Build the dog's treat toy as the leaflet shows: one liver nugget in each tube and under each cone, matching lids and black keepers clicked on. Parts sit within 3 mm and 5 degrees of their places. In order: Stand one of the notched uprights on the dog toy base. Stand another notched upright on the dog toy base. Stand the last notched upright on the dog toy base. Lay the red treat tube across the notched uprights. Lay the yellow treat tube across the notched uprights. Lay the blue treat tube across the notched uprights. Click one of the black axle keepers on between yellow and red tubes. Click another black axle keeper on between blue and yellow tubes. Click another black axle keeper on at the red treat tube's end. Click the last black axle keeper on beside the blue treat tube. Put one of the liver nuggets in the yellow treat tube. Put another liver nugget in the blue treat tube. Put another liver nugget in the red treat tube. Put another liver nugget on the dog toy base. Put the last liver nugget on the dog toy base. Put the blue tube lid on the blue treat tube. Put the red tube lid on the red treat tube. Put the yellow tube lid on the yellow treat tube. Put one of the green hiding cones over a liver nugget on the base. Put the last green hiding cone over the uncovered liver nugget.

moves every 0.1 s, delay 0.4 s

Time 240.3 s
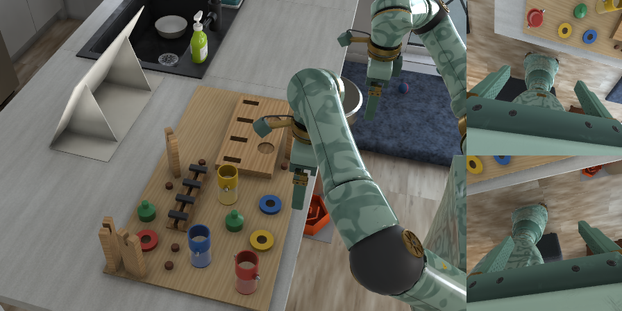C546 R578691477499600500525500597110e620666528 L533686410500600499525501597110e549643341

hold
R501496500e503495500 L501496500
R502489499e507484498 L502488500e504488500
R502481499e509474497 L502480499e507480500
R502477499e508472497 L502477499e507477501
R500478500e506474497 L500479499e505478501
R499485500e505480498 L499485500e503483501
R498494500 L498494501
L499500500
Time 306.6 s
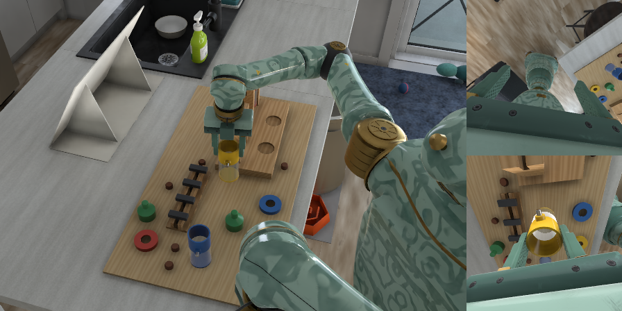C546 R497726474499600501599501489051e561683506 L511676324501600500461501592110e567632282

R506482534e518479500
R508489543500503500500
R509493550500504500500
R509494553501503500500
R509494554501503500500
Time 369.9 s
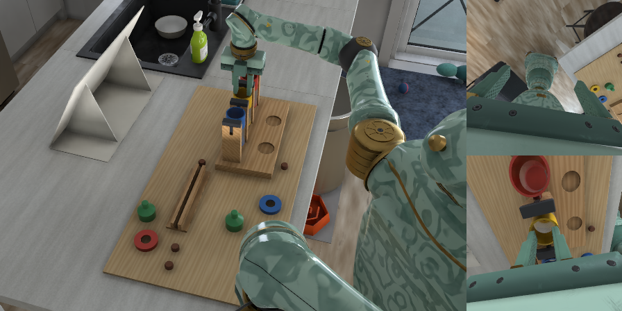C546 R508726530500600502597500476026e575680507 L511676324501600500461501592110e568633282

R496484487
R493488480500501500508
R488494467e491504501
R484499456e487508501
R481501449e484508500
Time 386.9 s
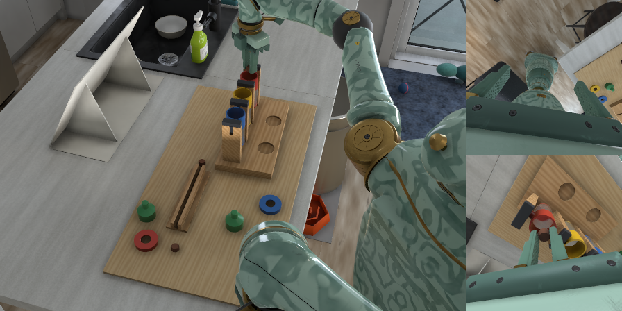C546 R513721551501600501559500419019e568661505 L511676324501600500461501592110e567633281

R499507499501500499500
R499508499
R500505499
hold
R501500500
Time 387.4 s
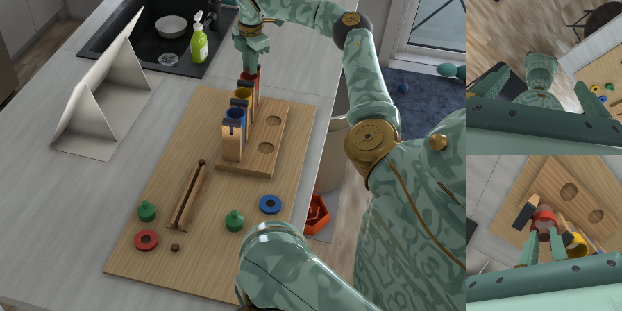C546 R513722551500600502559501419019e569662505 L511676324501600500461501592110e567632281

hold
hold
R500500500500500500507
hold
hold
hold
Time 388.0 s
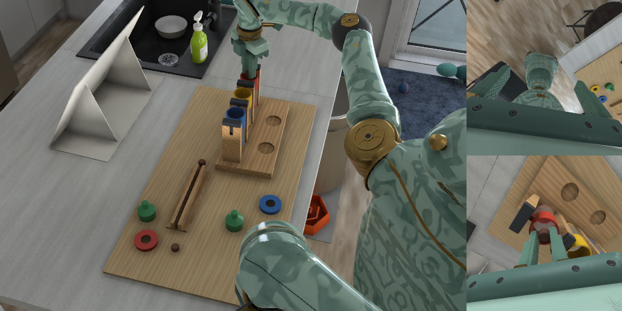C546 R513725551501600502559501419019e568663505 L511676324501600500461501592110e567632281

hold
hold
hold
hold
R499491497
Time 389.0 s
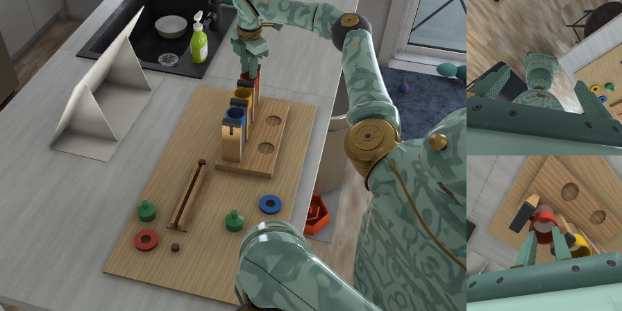C546 R513724550501600502559501419026e568662505 L511676324501600499461501592110e567633281

R479502446498500503500e505504501
R480502445e501504501
R479501444498501502500
R479502444497501502500
R479502445497500503500
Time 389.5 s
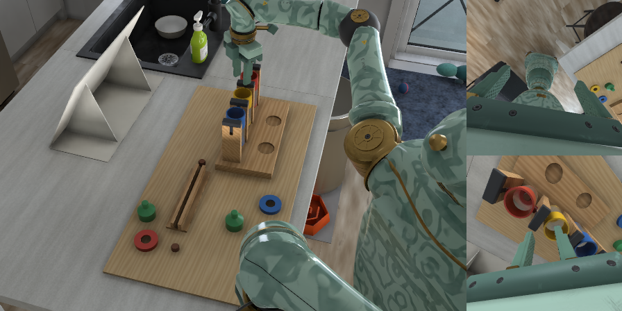C546 R506719534499600501559501419034e572660504 L511676324501600499461501592110e567633282

R479503446497500503500
R480506448e480513502
R481510450498500502500
R481517451498500502500
R481522451498500502500
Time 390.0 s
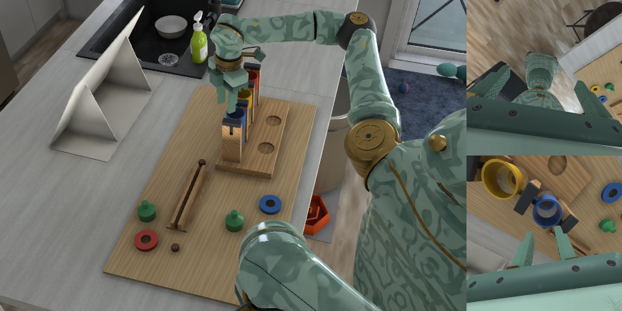C546 R495720506494600498558502419034e570662505 L511676324501600499461501592110e567633282

R481525451498501502500
R481526451498501503500
R481525451498500503500
R481525452498500503500
R481525451
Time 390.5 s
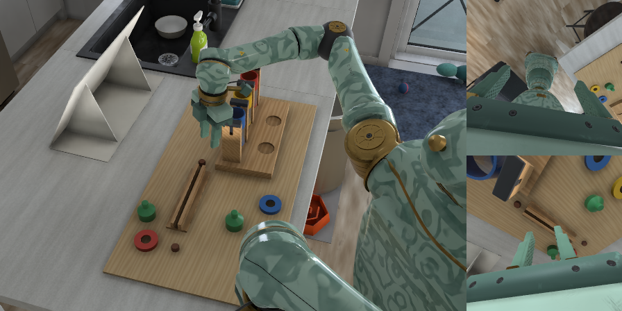C546 R485726482491600495558501418034e557669505 L511676324501600499461501592110e567633282

R482525451498500502500
R481525451498500503500
R481525453498500503500
R484523458
R487520466499500502500e476514481
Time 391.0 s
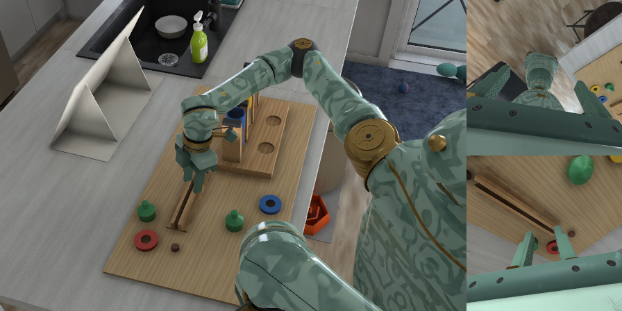C546 R474740454487599493557501418034e539679500 L511676324501600499461501592110e567633282

R491517478e485509487
R495514489
R499509497
hold
hold
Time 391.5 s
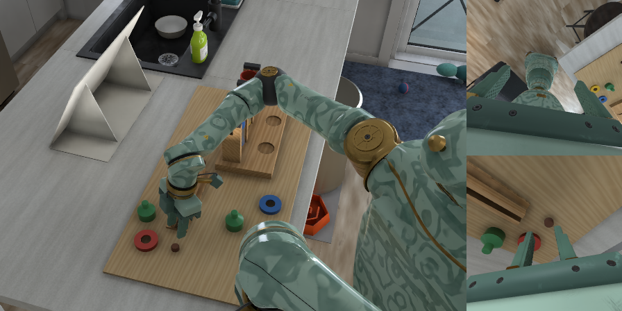C546 R465753431484598490557501418034e522690490 L510676324501600499461501592110e567633282

hold
R501504500
R501510500500501501500
R500514500
R500515500
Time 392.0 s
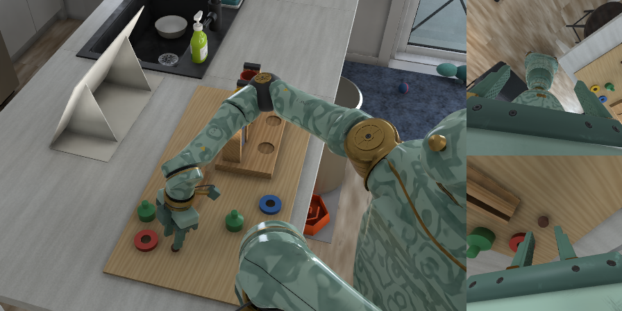C546 R463757428483598490557501418034e520692487 L511676324501600500461501592110e567633282

R500512500
R500508500
R501504500
hold
hold
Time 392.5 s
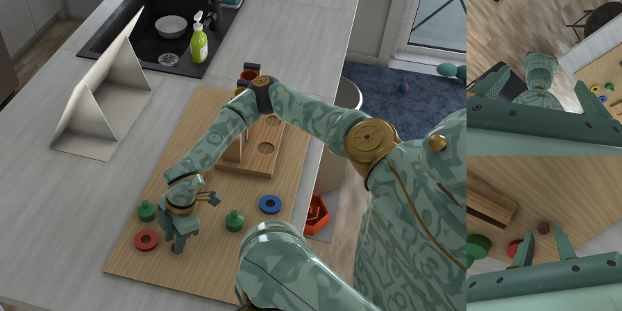C546 R463763428482598490556502417034e520693487 L511676324501600500461501592110e567633282

R500499500500500500497
hold
hold
R501499500500500500497
hold
R500500501500500500497
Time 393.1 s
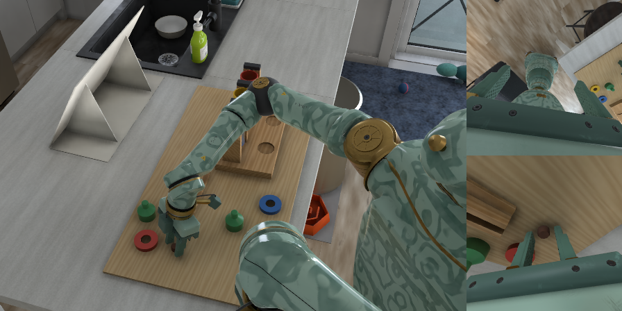C546 R463765428482598490556502417033e519694487 L511676324501600500461501592110e567633282

R500500500
R501500500500500500497
R501499500
R500499500500500500497
R500499500
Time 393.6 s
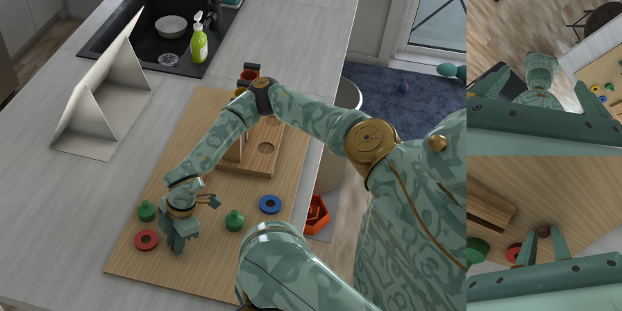C546 R463765428482598490556501417025e519694487 L511676324501600500461501592110e567633282

R500500500500500500497
hold
hold
hold
hold
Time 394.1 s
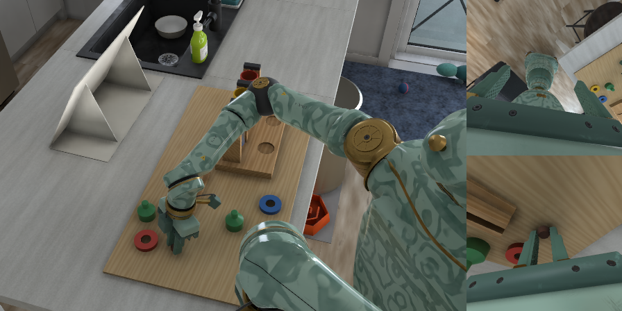C546 R463765428483598490556501417020e519694487 L511676324501600500461501592110e567633282

R502490501
R504479504
R510472513
R517471522500499500500
R524471532
R528471538
R530472541
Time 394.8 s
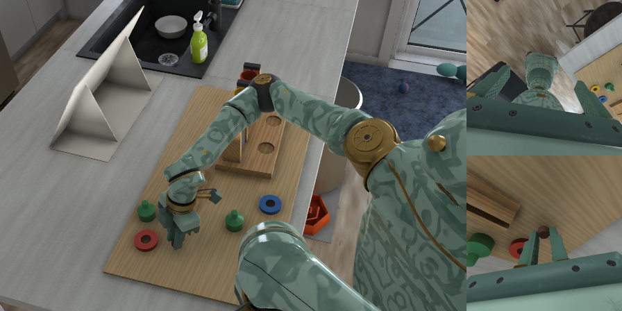C546 R464759430482598490556501417019e520693488 L510676324501600500461501592110e567633282

R531472541
R531472541500499499500
R531472541
R530473541e553479509
R530473541499499500500
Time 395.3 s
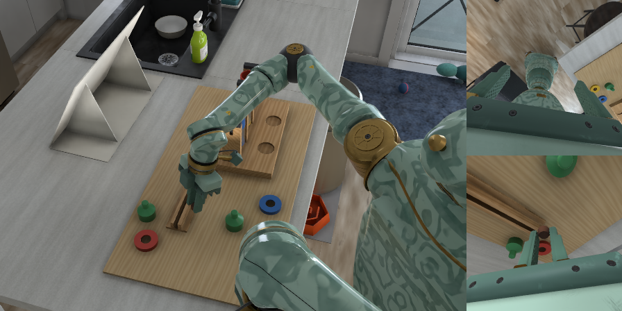C546 R477744447482598490557502418019e537680500 L511676324501600500461501592110e567633282

R530473541
R531472540
R530474539
R529477539e542490492
R529486542500499499500
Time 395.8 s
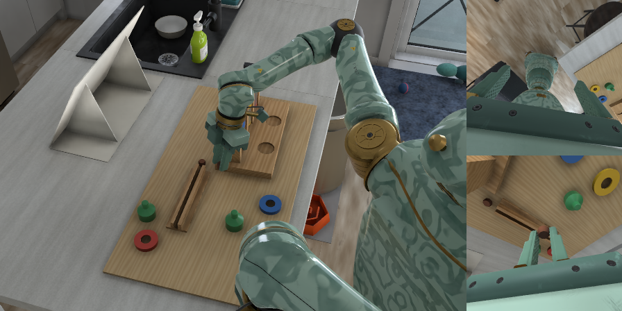C546 R493730468482598489558501418019e565667505 L511676324501600500461501592110e567633281

R531495543
R530504542
R527511537500500500500
R520524529e516510497
R515535522e508515501
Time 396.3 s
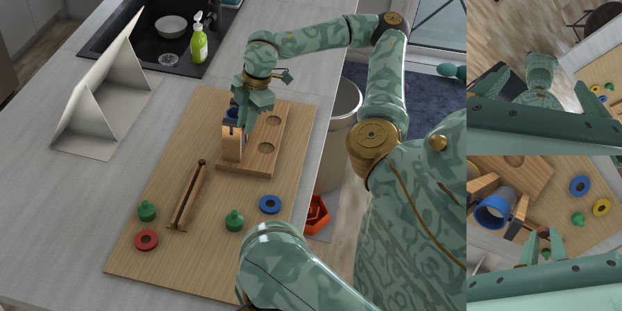C546 R509720489482598488559501419019e588660502 L511676324501600500461501592110e567633281

R511545517e503518503
R510550515e500519504
R508550512e498521505
R506544509e496519505
R503534505
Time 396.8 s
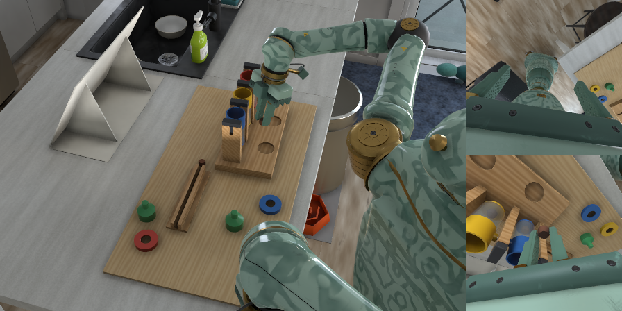C546 R520731505482598488559500419019e599662499 L511676324501600500461501592110e567633281

R501523502
R500511500
hold
R501500500500500500500
hold
